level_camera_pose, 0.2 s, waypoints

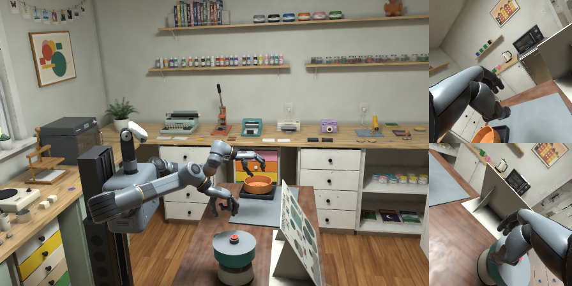R 6 726 1316, 11 99 -4, 99 -11 -2, 51, tips 17 13 123, 27 80 125, 6 80 125, -13 40 67. L 174 699 1664, 45 89 3, -89 45 -7, 44, tips 16 -17 123, 26 -77 125, 6 -77 125, -15 -77 121. Base. Camera 943, -1 31 95, 100 5 0
R502682579511599496599489498051t500500500i500500500m500500500r500500500 L543675666545589503411545493044t500500500i500500500m500500500r500500500 B500500500

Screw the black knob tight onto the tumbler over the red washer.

R500682583512599497598488515051i500501500r500501499 Li500500501
